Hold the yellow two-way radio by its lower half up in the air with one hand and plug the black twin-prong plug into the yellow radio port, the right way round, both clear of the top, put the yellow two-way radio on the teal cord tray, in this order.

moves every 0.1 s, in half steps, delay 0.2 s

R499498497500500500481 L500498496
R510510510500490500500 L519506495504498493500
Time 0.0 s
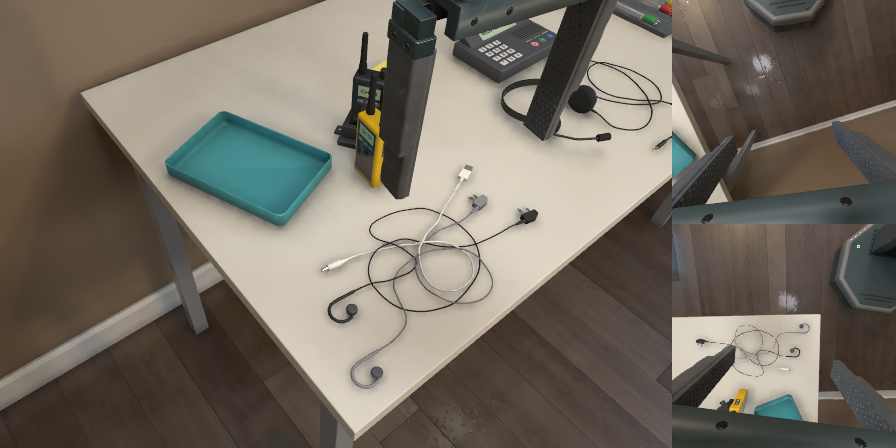C550 R529573328500600500413500450128e577501257 L389583332500600500413500450128e354527255

R527530529500474500479 L552520492508492482500
R546556553500454500500 L588536489514488467500
R561574571500440500480 L616548489517484457500
R570586580501434498500 L630552488521482450500e442572489
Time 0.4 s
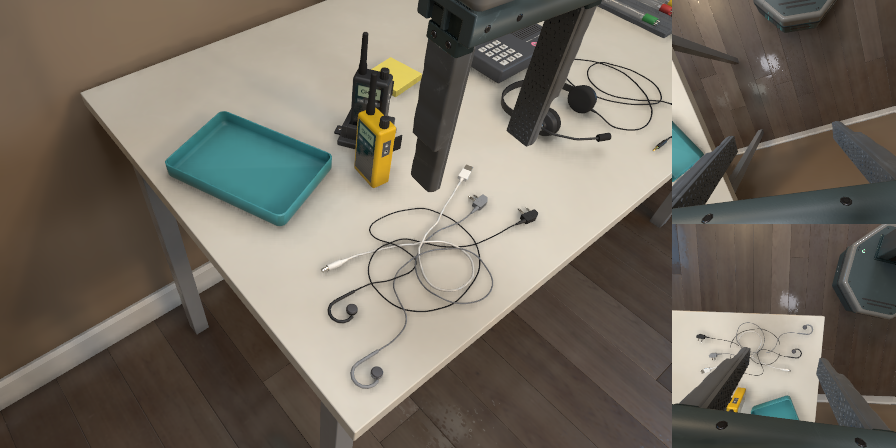C550 R533577333500600500421499439090e578507261 L397586331509599504416510447128e350531254

R572590581503430499481 L638552485524480449500
R573592579503430499500e502588554 L639548484526480448500
R573592579503428499481e495586554 L639548484527480447500
R567588574504434497500e491586554 L629542487527482451500
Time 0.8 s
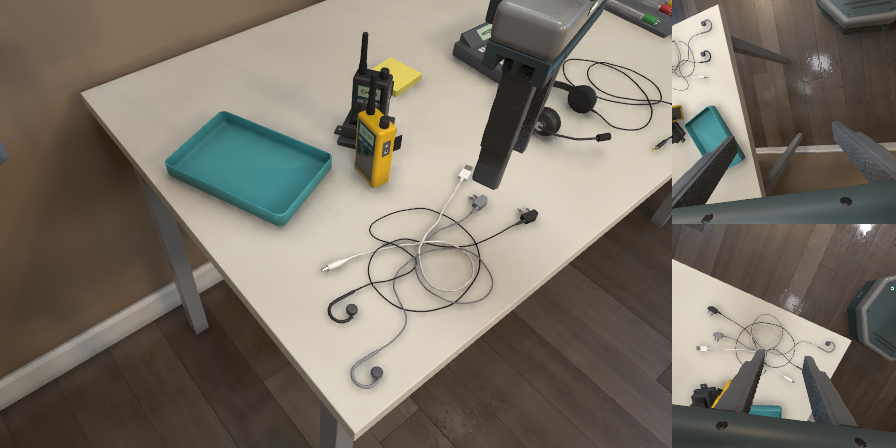C550 R545593347499600499452499412051e580523270 L420596330535591521430540442128e341544252

R558580564504442497500 L611538489524484456500
R551570556504448497488e477524542 L597532490523486462500
R550566550503450499500e463484546 L593530490523488467500
R545566550503450499500e448466556 L594528488525488468500
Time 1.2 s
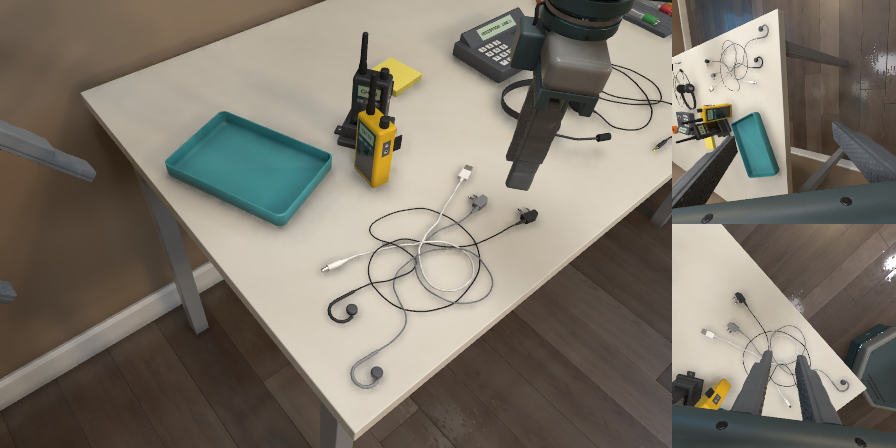C550 R556608360499600499488499401020e578534278 L441604329554575539450565443128e337559251

R544568552503450499500e439472565 L594530488525488468500
R543572551504450497500e436488570 L594530488526488466500
R541574550504450497500e432502572 L591530489525486468500
R538576546504452500500e435522572 L588526489526486469500
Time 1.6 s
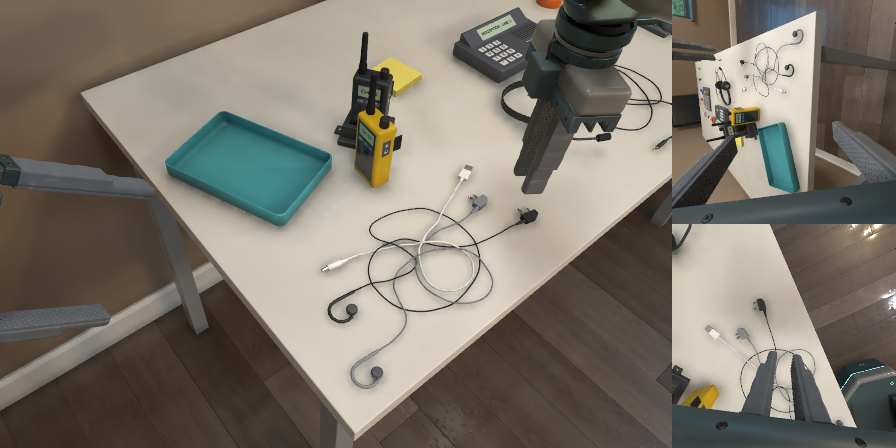C550 R564621369500600498518499402020e569529288 L457609328563557553468581451128e341576250

R531578540504460500500e443542565 L585526490523488474500
R524578531503470499500 L579524489522490478500
R513556518503482499500 L555516492
R505530507 L526508494507496492500
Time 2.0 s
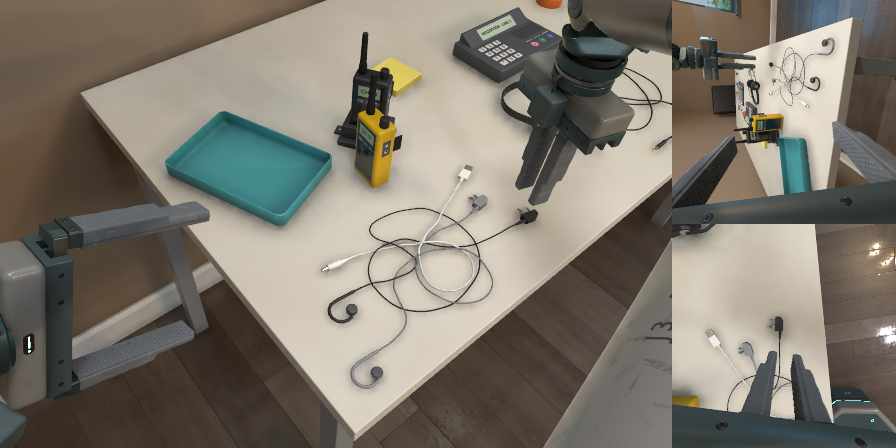C550 R570637377500600499544499410020e559535298 L474615326567537565486592462128e353602245

hold
hold
hold
hold
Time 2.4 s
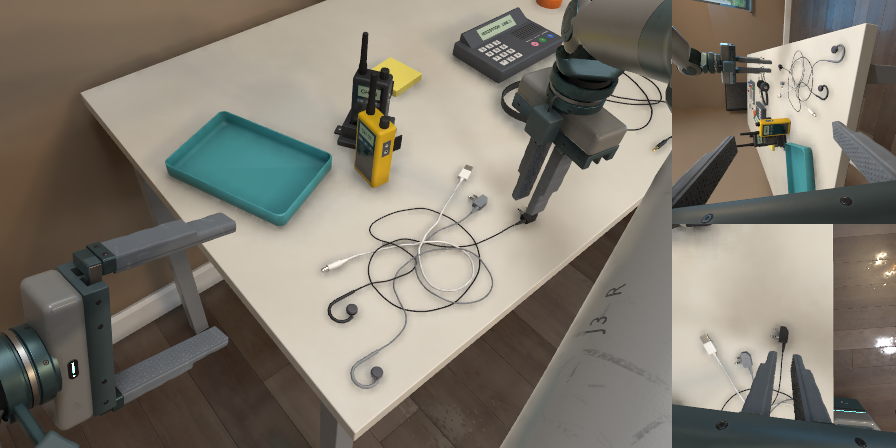C550 R571639378500600500546500411020e558538300 L476616326567534566489593464128e357608243

hold
R498494495
R498492492 L500496496
hold
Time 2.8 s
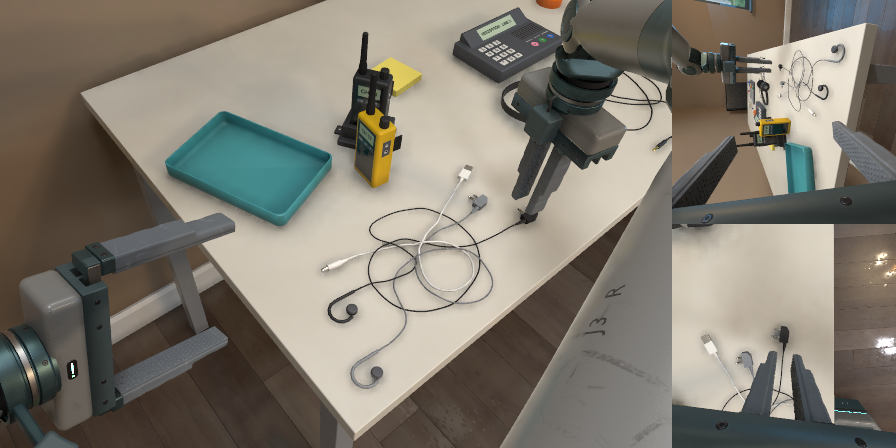C550 R571640378500600500545500411020e558538300 L476616326567534566489592464128e357608243

hold
hold
R499514497500498500500
R501532498500496500500
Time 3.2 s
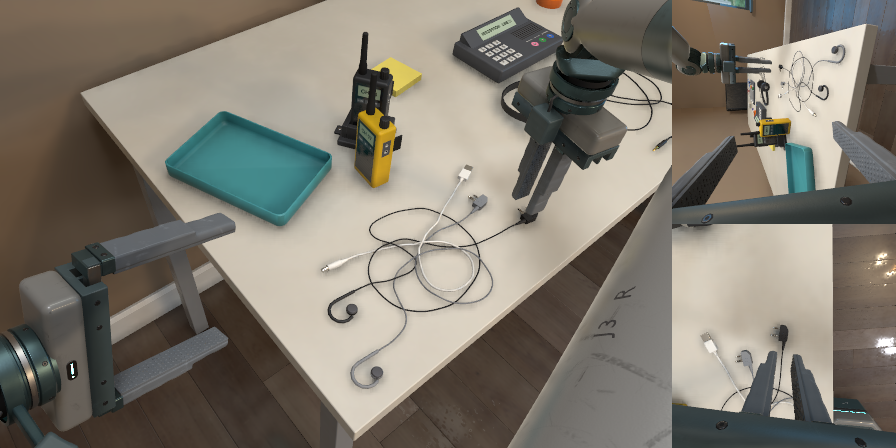C550 R571639377500600500545500411020e558537299 L476616326567534566489592464128e357608243

R501544498
R497546496e475528525
R489542491499498502500e453508536
R491530491502498501500e434486545
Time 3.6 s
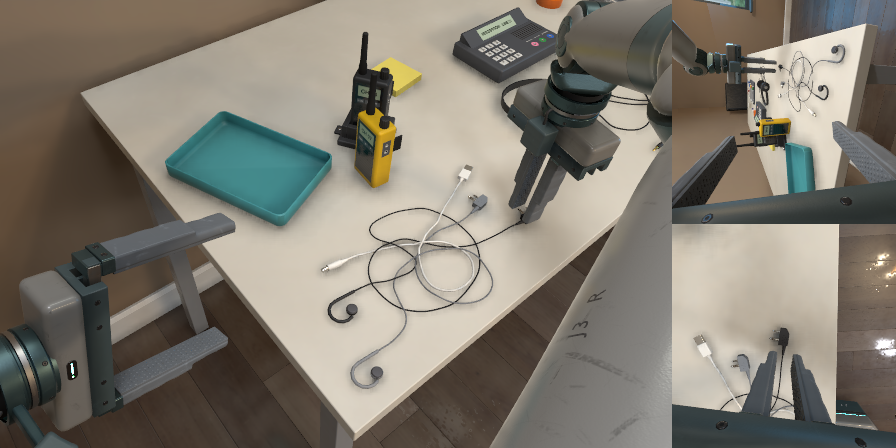C550 R571646378500600499547500412020e556541302 L476616326567534566489592464128e357608243

R502512497504500497500e433482543
R507498499e455490528
R505494498e479502513 L500498496
Re492508507
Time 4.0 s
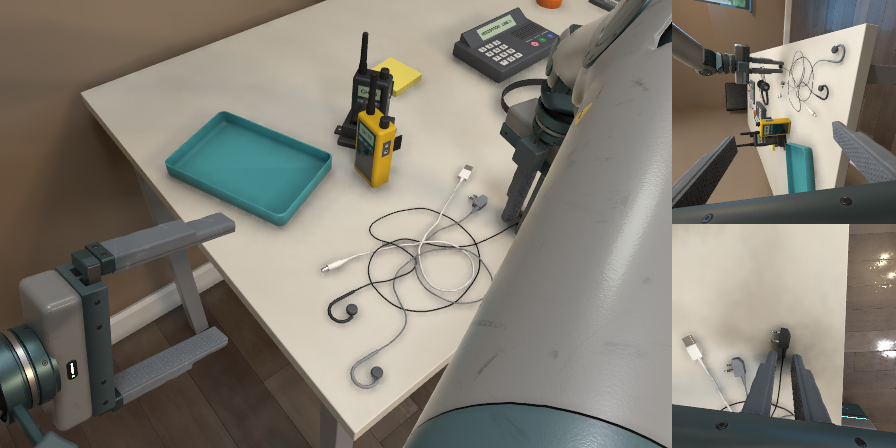C550 R570650378500600500547500412020e546538308 L476616326567534566489592464128e357608243

hold
hold
hold
hold
hold
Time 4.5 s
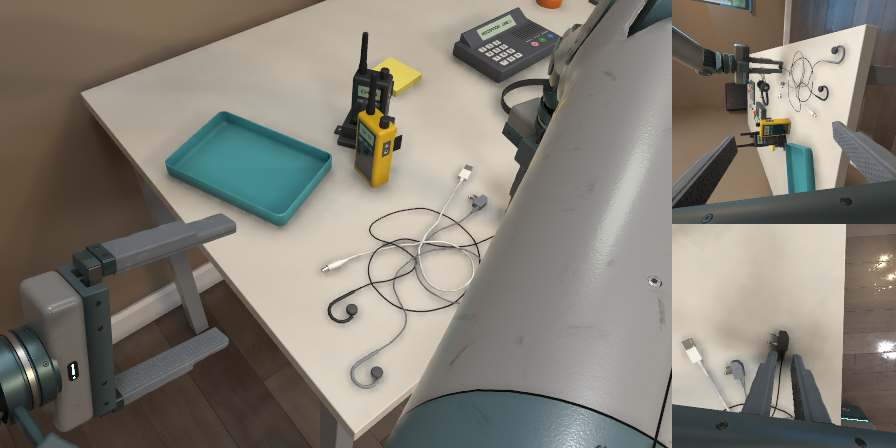C550 R571650377500600501547500412020e546537308 L476616326567534566489592464128e357608243

hold
Re499512502 L499496497e504502505
R499494497e500512500 Le503506506
Re498514499 Le501508510
Re499516497 Le499508513
Re499518497 Le500510516
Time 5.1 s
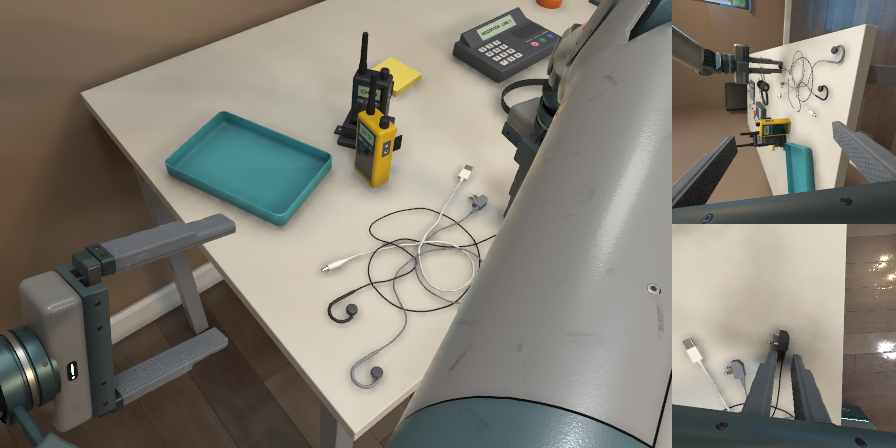C550 R571650377500600501547500412020e546538308 L476616326567534566489592464128e357609244

Re500520496 Le500512516
Re498522495 Le502514517
Re498524495 Le501516519
Re498526495 Le501516519
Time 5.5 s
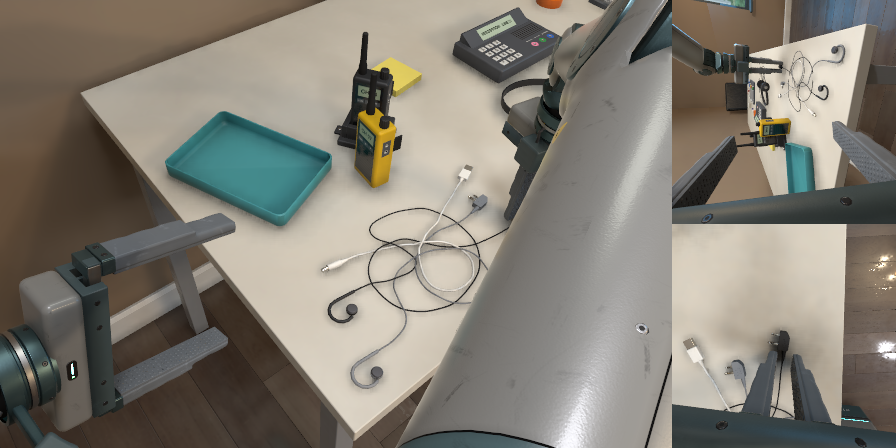C550 R571650378500600501547501412020e547540306 L476616326567534566489592464128e356612246

Re498526495 Le501516519
Re498526495 Le502514517
Re497528496 Le503514515
Re497528496 Le503514515
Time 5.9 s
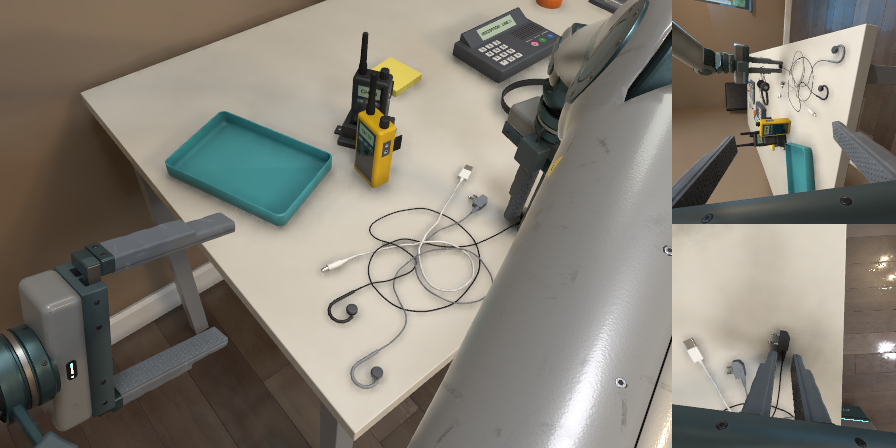C550 R571650378500600501547501412020e547543304 L476616326567534566489592464128e356615249

Re496528495 Le503514515
Re496530495 Le503514515
Re496530495 Le503514515
Re495532497 L499498497e501512514
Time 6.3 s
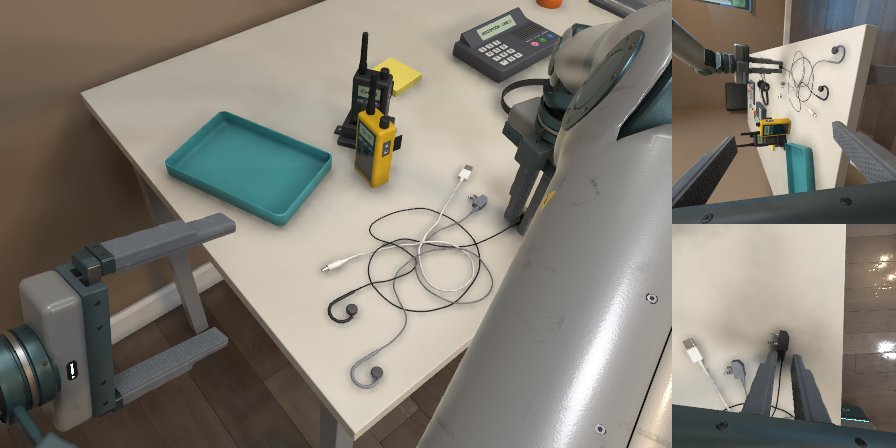C550 R571650378500600501547501412020e547546303 L476616326567534566489592464128e356617251

R500498496e495528497 Le502510513
Re496524500 Le502508508
Re496520503 L499498497e503506506
hold
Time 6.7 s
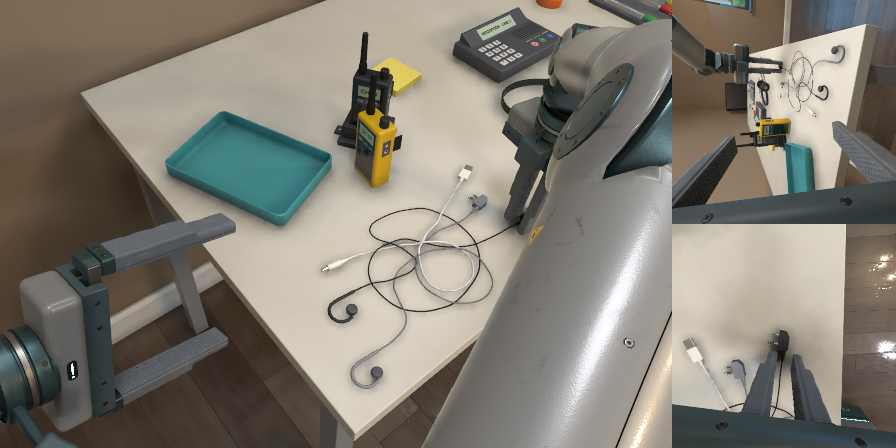C550 R571650377500600501547500412020e546549301 L476616326567534566489592464128e356619253

hold
hold
hold
R498504499
R499510502
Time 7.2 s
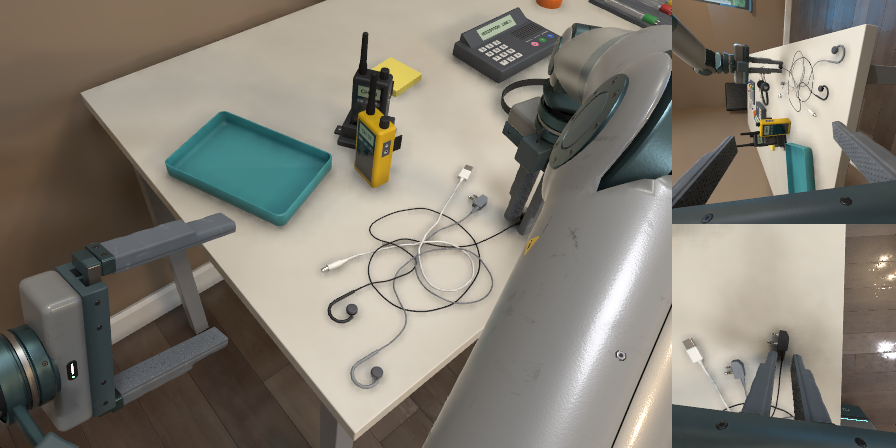C550 R571650377500600501547500412020e546550301 L476616326567534566489592464128e356620254

R500512500499498502500e508532507
R501510498e512530502
R499504497500500500500e511522501
Re504514505
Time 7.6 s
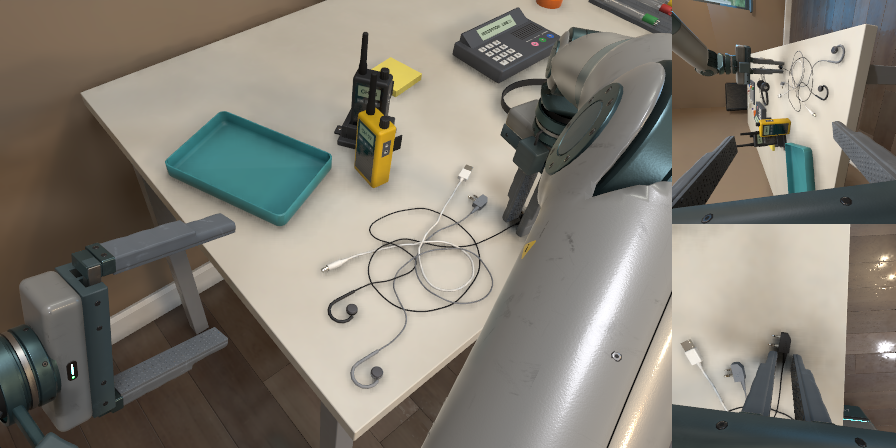C550 R571652378500600500548500412020e547553301 L476616326567534566489592464128e356620254

R499502497
hold
hold
R499502497500500500481
hold
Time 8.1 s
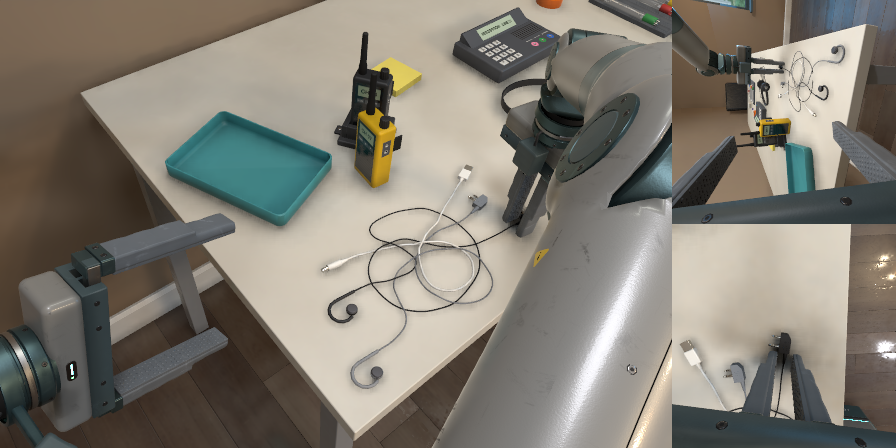C550 R571652378500600500548500412020e548553301 L476616326567534566489592464128e356620254

hold
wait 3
R490472492e507490492 L503500502500500500485
R476444489500502500500e512472479 L508504507502500501470
R449420481497516496500e508452473 L511506509
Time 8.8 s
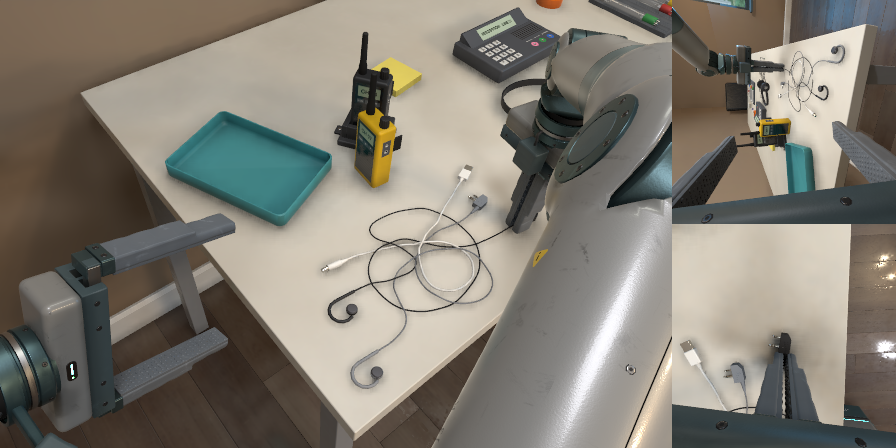C550 R571652378500600500548500412004e549553301 L476616326567534566489592464128e356620254

R425416470493532492500e495446476 L511506509500500500484
R404428463490546490500e480448487 L510508510
R393444461487552490500e465454497 L513512514500498500485
R386460458484554491500e458464506 L514512517
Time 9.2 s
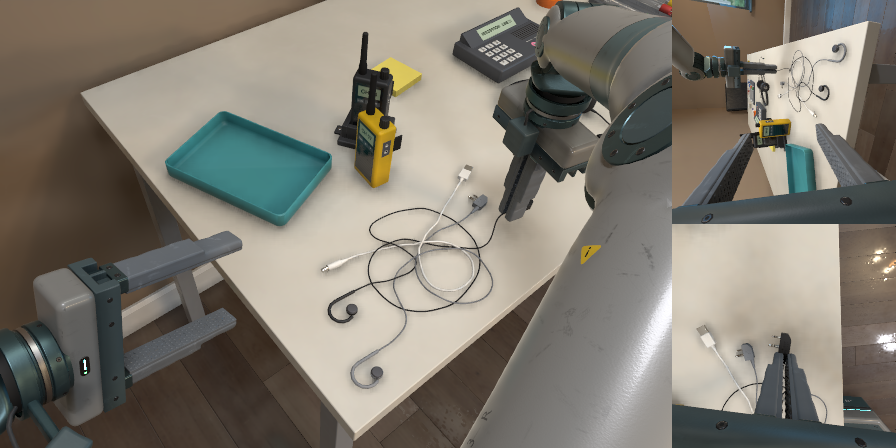C550 R562640375503600498537497407004e549543295 L478617328567534566488593464083e358620254

R382468457484554491500e456474512 L518512517502500501485
R381476455483554493500e464488515 L518512517
R379478454485554494500e472498517 L518512517500500500486
R379484454484554496500e475506520 L517512519
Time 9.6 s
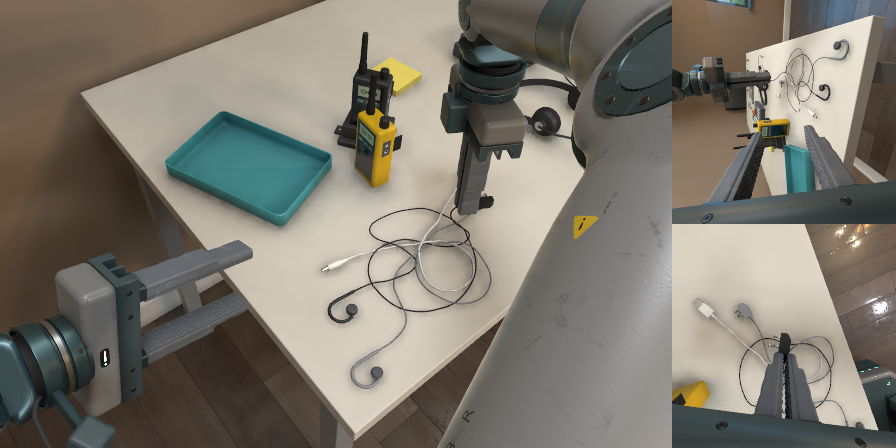C550 R542633368507599488504488401004e542536296 L481620331566534566488593464053e362621255

R377486454483554497500e476514523 L516512516500500500495
R374490455482554499500e477520526 L515510515
R374492455483554502500e478522527 L513510514
R374496455483554502500e482524524 L513508514
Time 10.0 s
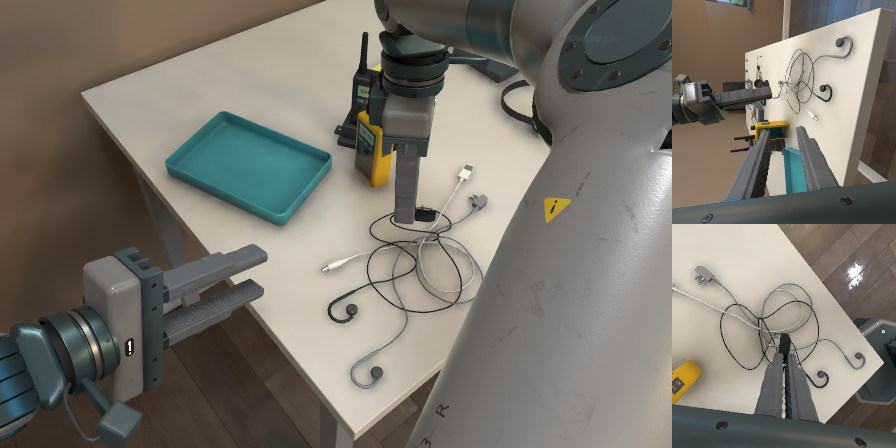C550 R520631360505597477472479406004e538536298 L484622335567534566488593464034e365621256

R376496456482554504500e486528524 L513508510
R389498461484548505500e490530522 L511506509
R406500468488540505500e490520517 L508504507
R440500480493526505500 L504502505
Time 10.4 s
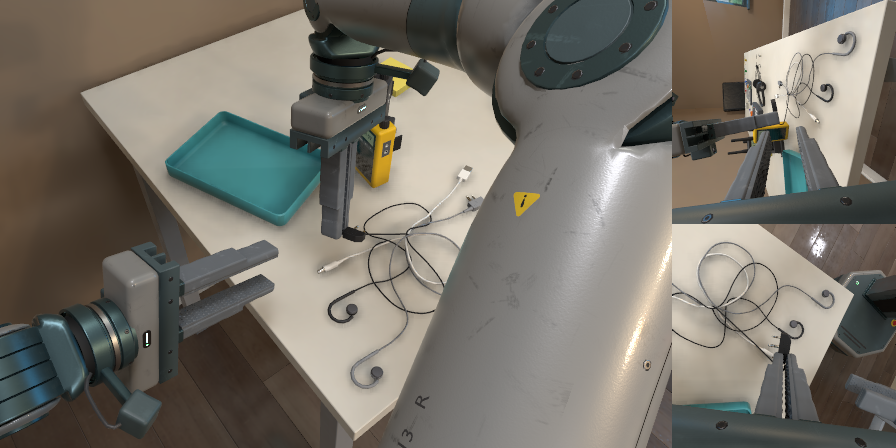C550 R499630353495594467444470423004e536539302 L487624338567534566488592464034e368621257

R470498488
R491498495499504502500
hold
hold
